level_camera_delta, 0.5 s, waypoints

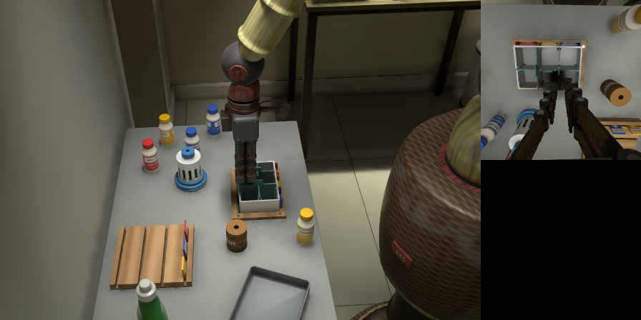R -6 815 883, 0 100 -1, 10 -1 -99, 13. Base. Camera 914, -1 66 75, 100 2 0

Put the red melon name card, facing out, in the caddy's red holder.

R450498459500433500501 B500500500
